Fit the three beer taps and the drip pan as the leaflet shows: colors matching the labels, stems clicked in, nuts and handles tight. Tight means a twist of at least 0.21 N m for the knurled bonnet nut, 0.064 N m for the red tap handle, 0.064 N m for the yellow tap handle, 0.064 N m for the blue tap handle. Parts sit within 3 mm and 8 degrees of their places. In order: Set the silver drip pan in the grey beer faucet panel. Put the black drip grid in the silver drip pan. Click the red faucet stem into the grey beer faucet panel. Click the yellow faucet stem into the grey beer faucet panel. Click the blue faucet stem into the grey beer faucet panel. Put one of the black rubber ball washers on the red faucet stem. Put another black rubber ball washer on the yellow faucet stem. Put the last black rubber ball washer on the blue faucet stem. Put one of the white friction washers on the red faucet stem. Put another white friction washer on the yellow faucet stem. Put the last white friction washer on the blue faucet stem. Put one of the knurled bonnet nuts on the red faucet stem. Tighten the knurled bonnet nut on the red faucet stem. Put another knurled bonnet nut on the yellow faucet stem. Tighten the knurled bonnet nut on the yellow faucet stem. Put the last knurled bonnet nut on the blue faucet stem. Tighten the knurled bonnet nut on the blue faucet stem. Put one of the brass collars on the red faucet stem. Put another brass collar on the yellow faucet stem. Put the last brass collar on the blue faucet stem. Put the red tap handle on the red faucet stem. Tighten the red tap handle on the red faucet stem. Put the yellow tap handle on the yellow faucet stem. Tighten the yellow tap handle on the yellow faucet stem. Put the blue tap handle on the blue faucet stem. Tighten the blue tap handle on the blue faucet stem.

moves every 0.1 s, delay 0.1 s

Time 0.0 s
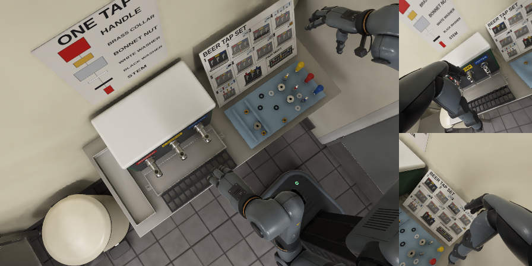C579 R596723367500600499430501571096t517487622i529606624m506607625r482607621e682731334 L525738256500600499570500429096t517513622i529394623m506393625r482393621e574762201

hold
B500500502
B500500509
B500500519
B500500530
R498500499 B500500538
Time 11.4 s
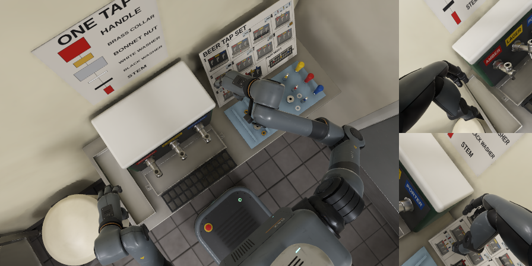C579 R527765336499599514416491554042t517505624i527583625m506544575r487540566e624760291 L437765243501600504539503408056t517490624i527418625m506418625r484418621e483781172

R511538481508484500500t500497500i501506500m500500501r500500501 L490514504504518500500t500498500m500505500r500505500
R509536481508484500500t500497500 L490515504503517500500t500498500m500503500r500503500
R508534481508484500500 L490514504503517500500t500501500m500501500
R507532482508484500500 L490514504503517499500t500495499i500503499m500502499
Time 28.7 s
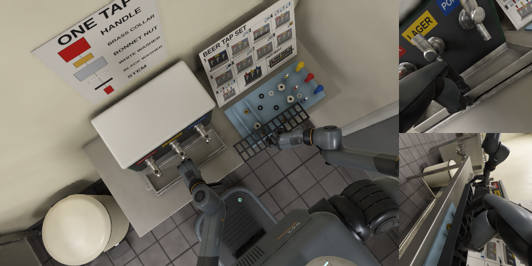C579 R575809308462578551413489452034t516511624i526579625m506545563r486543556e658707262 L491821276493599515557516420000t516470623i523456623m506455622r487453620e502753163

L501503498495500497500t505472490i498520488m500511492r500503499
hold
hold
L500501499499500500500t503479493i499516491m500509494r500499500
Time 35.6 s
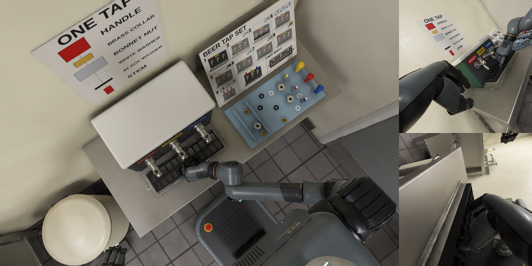C579 R490815279460575553414489450034t516511624i526579625m506545563r486543556e610751251 L436783198504585553494553415022t517473623i525434624m506434625r486434621e498724114

R500505502496500498500
R500505502497500499500
hold
hold
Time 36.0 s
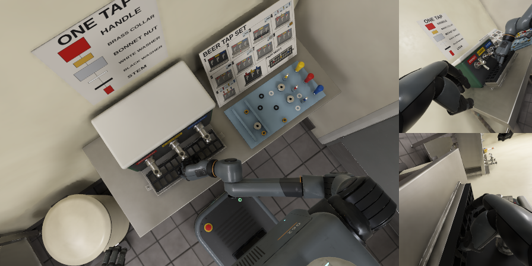C579 R490815279461578549414488451034t516511624i526579625m506545563r486543556e610751256 L436783198504585553494553416022t517473623i525434624m506434625r486434621e498724114

R501502501502500500500
R501499501503500501500
R501497501504500502500
R501494500505499502500
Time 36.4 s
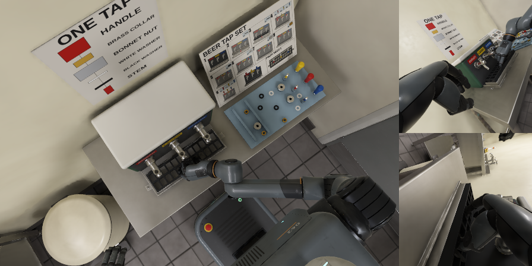C579 R490815279461576551414489451034t517511624i526579625m506545563r486543556e610751254 L435783198505585553494553415022t517473623i525434624m506434625r486434621e498724114

R500492499505499503500
R500493499504500503500
R500496499
hold
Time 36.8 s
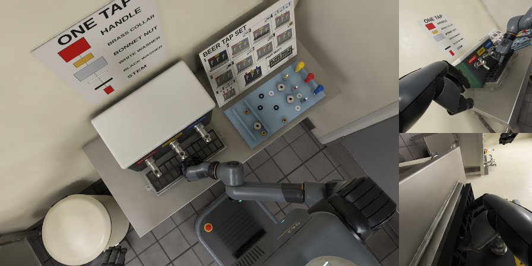C579 R490812279458572556414489450034t517511624i526579625m506545563r486543556e611751250 L436783198505585553494553415022t517473623i525434624m506434625r486434621e498724114

hold
hold
R500501501502499500500
R500502502503499499500
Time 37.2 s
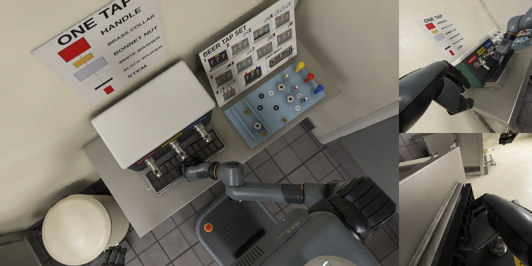C579 R490812279458572556414489450034t517511624i526579625m506545563r486543556e611751249 L436783198505585553494553415022t517473623i525434624m506434625r486434621e498724114

R500503502502499499500t504533493
R500505501
R500506499
R500504498
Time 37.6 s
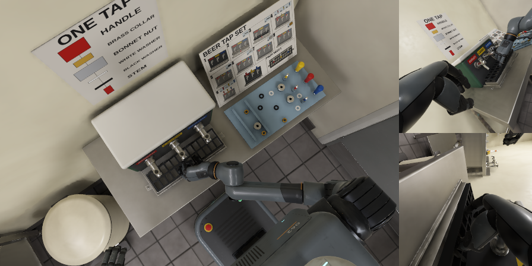C579 R490814280458571557415491448034t516511624i526579625m506545563r486543556e610751250 L436783198505585553494553415022t517473623i525434624m506434625r486434621e498724114

R501503497499500500500
R501502498498500499500
R500502500496500498500
R499502502495500497500
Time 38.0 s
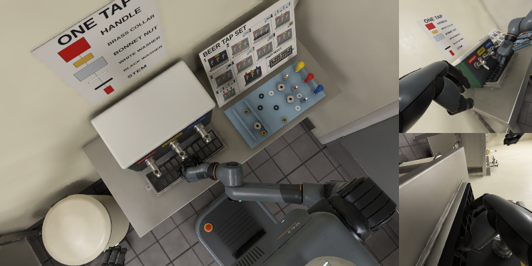C579 R490815279459572556415491449034t516511624i526579625m506545563r486543556e610752249 L436783198505585553494553415022t517473623i525434624m506434625r486434621e498724114

R499501502495500498500
R500501502496500498500
R500500500497500499500
hold
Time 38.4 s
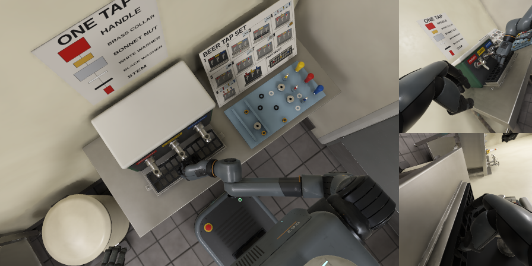C579 R489817280461577551414490449034t516511624i526579625m506545563r486543556e609751256 L436783199505585553494553415022t517473623i525434624m506434625r486434621e498724114

hold
hold
R500503501
R500507501499500500500
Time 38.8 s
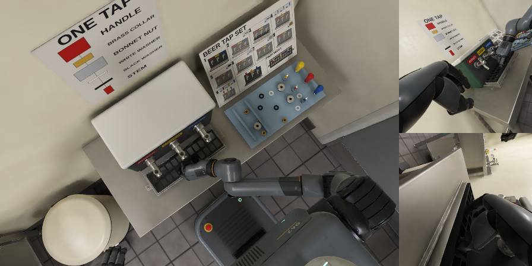C579 R489817279461577550414490449034t516511624i526579625m506545563r486543556e610751257 L436783198505585553494553415022t517473623i525434624m506434625r486434621e498724114

R500509500
R500508500499501501500t504525496i498476495
R500505500t501509499i499492499
Rt500499500i500501500
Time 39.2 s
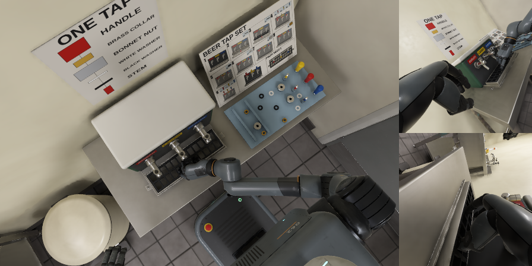C579 R489820280461578549414489450034t516511624i526579625m506545563r486543556e608751256 L436783198505585553494553415022t517473623i525434624m506434625r486434621e498724114

Rt500499500i500501500
Rt500499500i500501500
Rt500498500i500502500
Rt500496500i500504500m500500502r500499502
Rt501497500i500504500m500499505r500499505
Rt501499500m500498507r500499505
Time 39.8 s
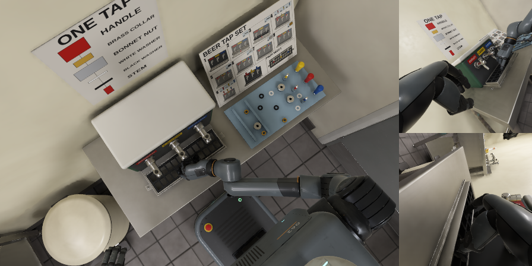C579 R489820280461578549414488450040t515508624i527582625m506545564r486543557e608752255 L436783198505585553494553415022t517473623i525434624m506434625r486434621e498724114

Ri500503500m500499507r500499505
Rt501500500i500503500m500500506r500499505
Rt502500500r500499504
Ri500503500m500500502r500499503
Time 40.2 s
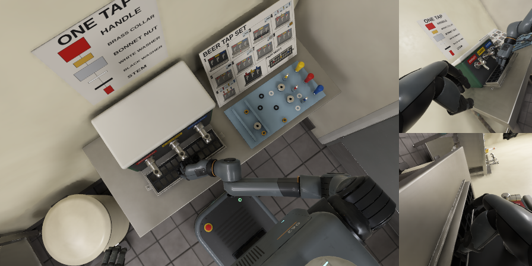C579 R489820280461578549414488450039t516508624i527584625m506543572r487541563e608752255 L436783198505585553494553415022t517473623i525434624m506434625r486434621e498724114

R500499500i500503500m500500501
R501495499i500503500
R501490498
R502488498t500501500i500499500
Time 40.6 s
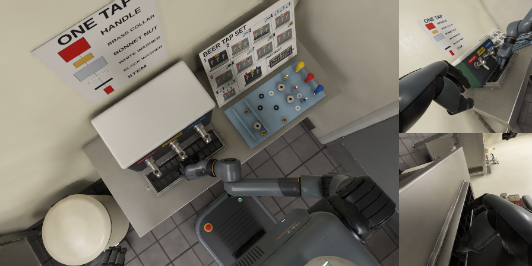C579 R490819279461578549414488450040t518508624i527587625m506544574r487540566e609751256 L435783198505585553494553415022t517473623i525434624m506434625r486434621e498724114

R506488497499500499500t499507500i499492500m500500499r500500499
R515491495498500498500t500513499i499485499m500500497r500500497
R525493492496500497500t499498500i500501500m500500501r500500501
R535493489494500496500i501506500
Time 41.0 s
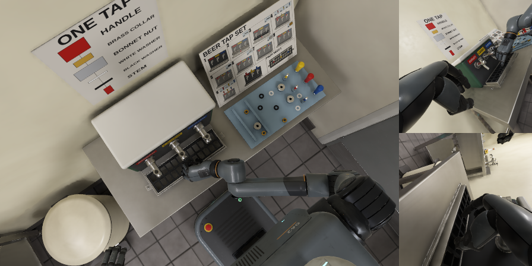C579 R494814277463580547414489451027t517516623i526576625m506544573r487540564e613750257 L435783198505585553494553415022t517473623i525434624m506434625r486434621e498724114

R539492488494500496500m500500502
R532495490495500496500
R521497493496500497500
R509498497
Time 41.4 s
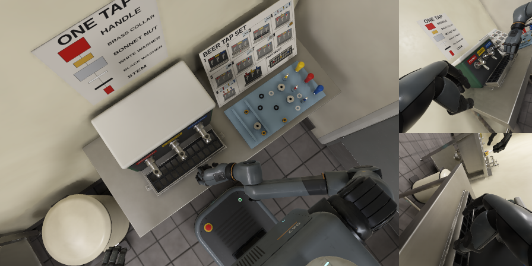C579 R509812272467585541413490451039t516508624i527585625m506544575r487540567e626744260 L436783198504585553494553416022t517473623i525434624m506434625r486434621e498724114

hold
R500500500
hold
hold
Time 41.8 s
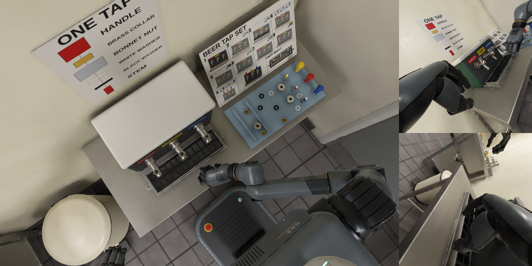C579 R510812272468586540413490452040t516508624i527585625m506544575r487540567e628742260 L435783198505585553494553415022t517473623i525434624m506434625r486434621e498724114

Rt500498500i500503500
Rt500492501i501510501
Rt500485499i501515500
Rt501483498i502514499
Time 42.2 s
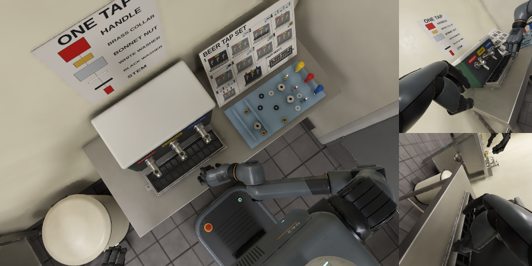C579 R510812272468586540413490452049t516503624i528592626m506544575r487540567e629742260 L436783198505585553494553415022t517473623i525434624m506434625r486434621e498724114

Rt501487498i501510498
hold
hold
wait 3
R506499507499502500500t500510502i500497501
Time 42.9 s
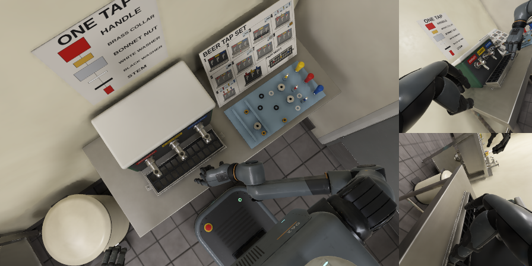C579 R510812272468586540413490452071t517487622i529605624m506544575r487540567e628742260 L436783198505585553494553415022t517473623i525434624m506434625r486434621e498724114

R513498514498505500500t500516501i499492501
R523497523496509500500t500517497i499489501
R531496530494512500500t500512493i499488499
R535494535494514500500t500512486i499489494
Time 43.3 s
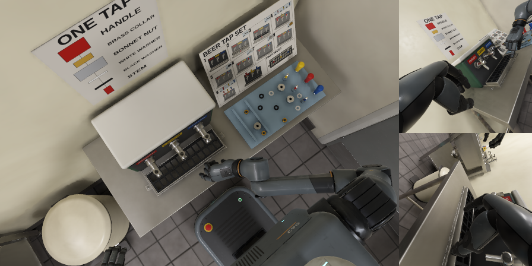C579 R516811277471587539410489459051t517502623i528596625m506544575r487540567e633740260 L435783198505585553494553415022t517473623i525434624m506434625r486434621e498724114

R536495537494515499500t500511487i499488488
R536495538493515499500t500510491i499489485
R536494538493515500500t500510497i499490490
R537494538494515500500t500505499i499490495
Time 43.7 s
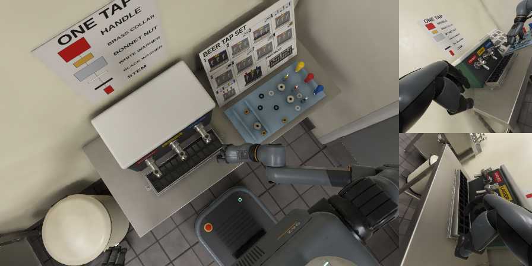C579 R532809293480591535403486480028t517517608i527580613m506544575r487540567e642732260 L436783198505585553494553416022t517473623i525434624m506434625r486434621e498724114

R537495538494514499500t500504500i499490499
R537495538493514499500i500495500
R537495538493515499500t500501500i500496500
R537495538494515499500t500501500
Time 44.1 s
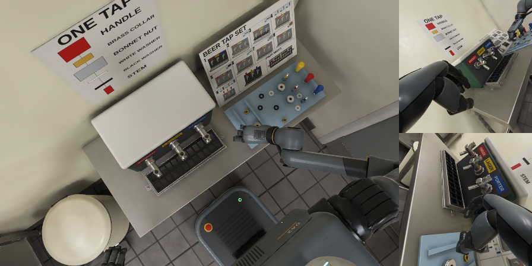C579 R549806309487595529401485503017t517523608i526568609m506544575r487540567e650723263 L436783198505585553494553416022t517473623i525434624m506434625r486434621e498724114

R537495537494515499500t500502500
R536494538494515499500t500499500
R536494538493515499500t500502499i500496499m500500499r500500499
R537495538493515500500t500502500i500499500m500501500r500500499
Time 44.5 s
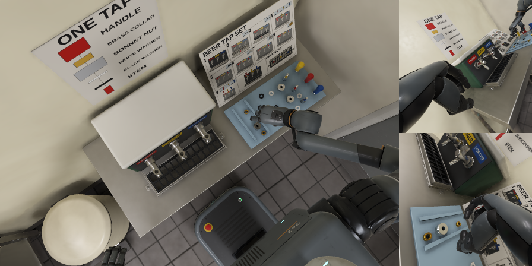C579 R565804325494597521405488527014t518524608i526566609m506544575r487540567e654714266 L436783198505585553494553416022t517473623i525434624m506434625r486434621e498724114

R537495538494514500500t500502499i500498499m500500499e503480513
R537495538494514499500t500501500i500502500m500500501r500500501
R537495538493515499500r500500501
R537495538493515499500i500502501
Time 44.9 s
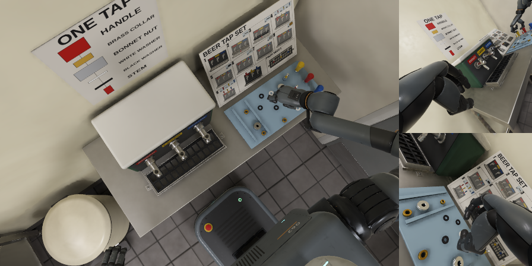C579 R582802341497599512413492548011t518526607i526564608m506544574r487540566e655704273 L436783198504585553494553415022t517473623i525434624m506434625r486434621e498724114

R536496537494514499500
R531504532494512499500
R525513526495510499500
R515517517498506499500
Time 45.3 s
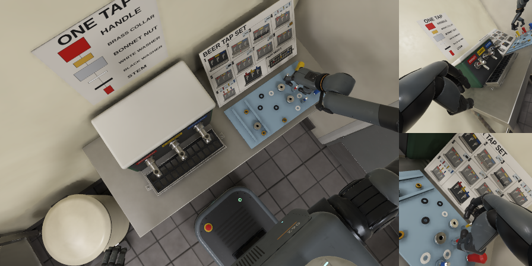C579 R597801356499600502425498566012t518526607i526566609m506544575r487540567e651693286 L436783198504585553494553415022t517473623i525434624m506434625r486434621e498724114

R506517506
R501510500
R500503500
hold
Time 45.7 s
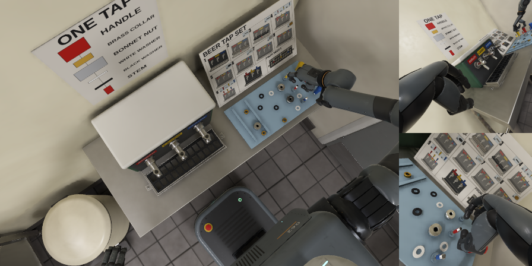C579 R601808360500600500429500570012t518526607i526566609m506544575r487540567e648694290 L436783199504585553494553415022t517473623i525434624m506434625r486434621e498724114

R500500500
R500501500
R501506501
R501512502
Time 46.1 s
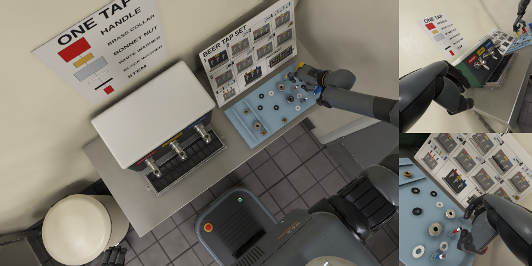C579 R602808360500600500428500570012t518526607i526566609m506544575r487540567e648695290 L436783198505585553494553415022t517473623i525434624m506434625r486434621e498724114

R500514502
R500513502
R501511501500501500500
R500510501
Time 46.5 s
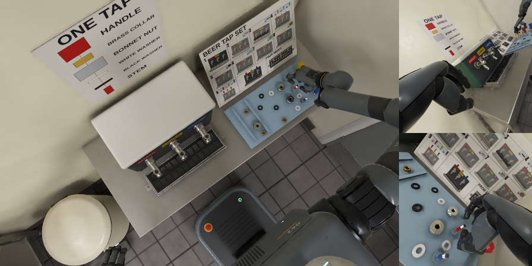C579 R602813361500600500429500570012t518526607i526566609m506544575r487540567e644697293 L436783198504585553494553415022t517473623i525434624m506434625r486434621e498724114

R500510499500500500500
R500508501
R501506501
hold
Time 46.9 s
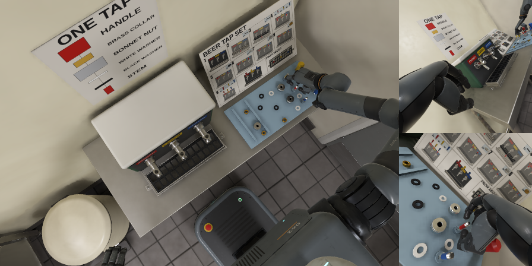C579 R602817361500600500429500570012t518526607i526566609m506544575r487540567e642700294 L436783198504585553494553415022t517473623i525434624m506434625r486434621e498724114

R500500500
Rt500502500i500497500
Rt500505500i500495500
Ri500495500
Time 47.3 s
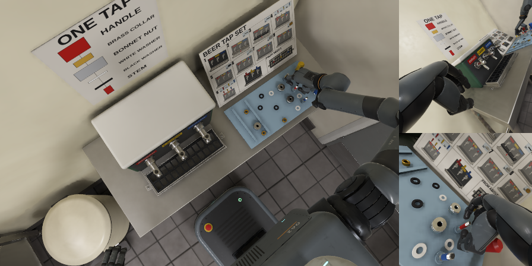C579 R602818361500600500429500570012t518527607i526566609m506544575r487540567e642700294 L436783198505585553494553415022t517473623i525434624m506434625r486434621e498724114

Ri500495500
Ri500495500
Rt500501500i500495500
Rt500502500i500495500
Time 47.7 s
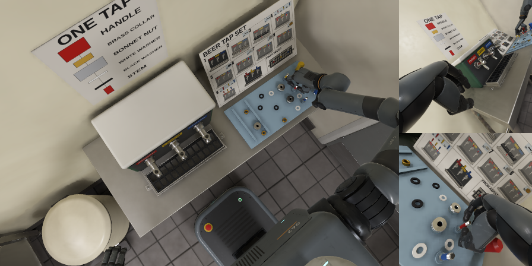C579 R602818361500600500429500570004t518531607i525559609m506544575r487540567e642700294 L436783198505585553494553415022t517473623i525434624m506434625r486434621e498724114

Rt499503500i499495500
Rt499504500i499495500
Rt500500499i500499499
Rt501502499i500498498m500500498r500500499
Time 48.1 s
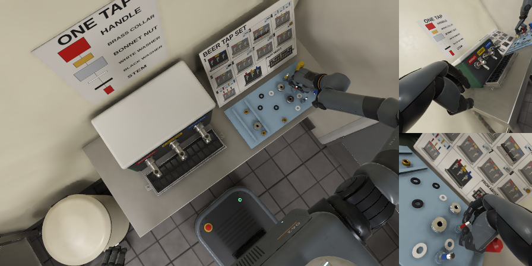C579 R602818361500600500429500570000t517533608i525554610m506544575r487540567e642700294 L436783198505585553494553415022t517473623i525434624m506434625r486434621e498724114

Rt502504498i500496497m500500497r500500497
hold
Rt501505499i500495498m500500497r500500497
Ri500496499m500500497r500500497
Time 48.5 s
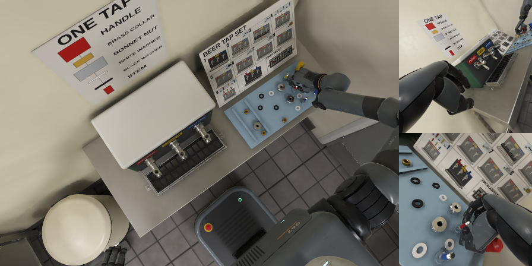C579 R602818361500600500429500570000t517534607i525553609m506544573r487540565e642700294 L436783198505585553494553415022t517473623i525434624m506434625r486434621e498724114

Rt501503499i500498499m500500497r500500497
Rt501502499m500500497r500500497
R500499500r500501498
R500496500
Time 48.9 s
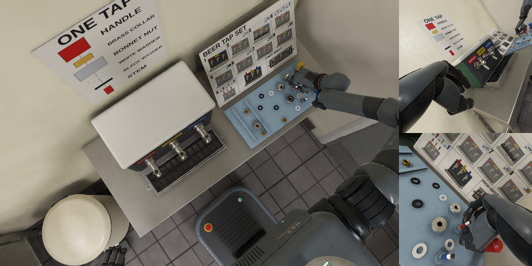C579 R602818361500600500429500570000t517534607i525554609m506544569r487540561e642700294 L436783198505585553494553415022t517473623i525434624m506434625r486434621e498724114

R500491500
R500489500
R501488499
R500483499
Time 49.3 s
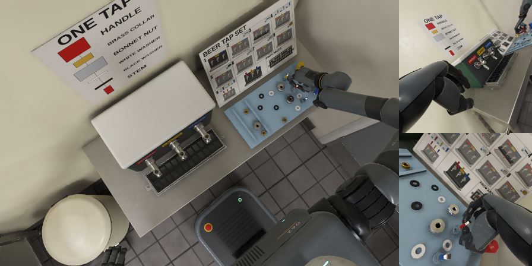C579 R602815361500600500429500570000t517534607i525554609m506544568r487541560e644699293 L436783198505585553494553415022t517473623i525434624m506434625r486434621e498724114

R497479498
R491479493
R485480489
R482480486500501501500
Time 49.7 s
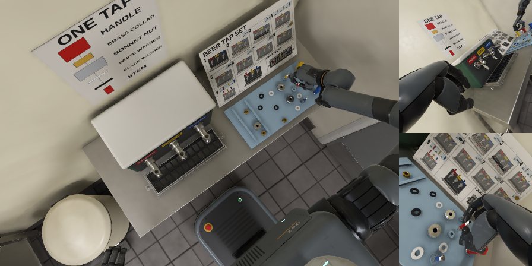C579 R600807360500600500429500570000t517533607i525554609m506544568r487541560e649696288 L436783199505585553494553415022t517473623i525434624m506434625r486434621e498724114

R472481481
R463482475500502500500
R459481472501502500500
R458481471501502501500t501503499i500497498
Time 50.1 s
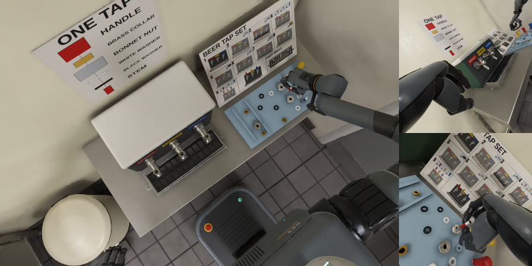C579 R588799352500600500430500571000t517534607i525554609m506544568r487541560e654703277 L436783198504585553494553415022t517473623i525434624m506434625r486434621e498724114

R458481472t501504498i500496498m500500499
R458482472500501500500m500500498r500501499
R458482471500502500500t501505498i500495498m500500497r500501498
R457483471500502501500r500501498
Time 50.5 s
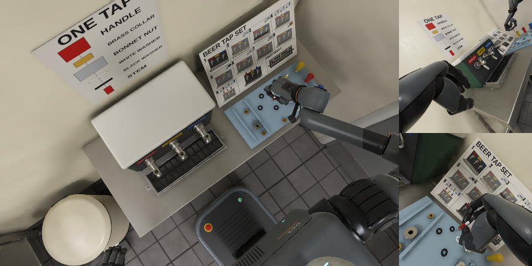C579 R570790339499600501432499573000t517534607i525553609m506544567r487541560e653713269 L436783198504585553494553415022t517473623i525434624m506434625r486434621e498724114

R457483471m500501498r500501498
R457484470500501501500
R457485470
R457486470500502500500
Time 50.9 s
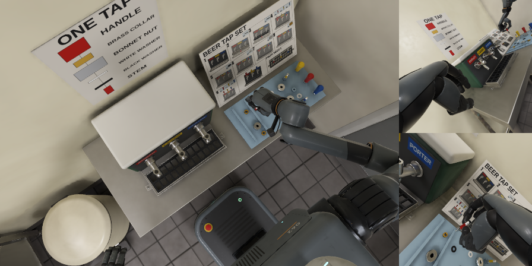C579 R551783327498600502434498575000t517534607i524553609m506545564r486543557e647724266 L436783198504585553494553415022t517473623i525434624m506434625r486434621e498724114

R457488470
R457488470501501501500
R457489470501501501500
R456490469500502501500
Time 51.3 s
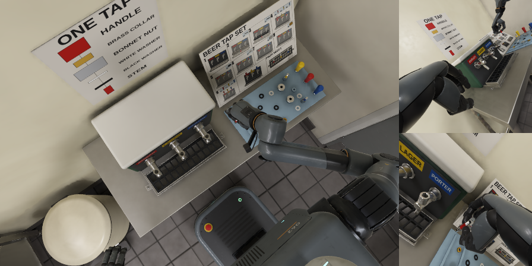C579 R532777314498600503436497576000t517534607i524553609m506545564r486543557e635736267 L436783198504585553494553415022t517473623i525434624m506434625r486434621e498724114

R456491469e458522505
R456492470500501500500e456519505
R456493470500501500500e454516501
R456494469500502501500e453514498
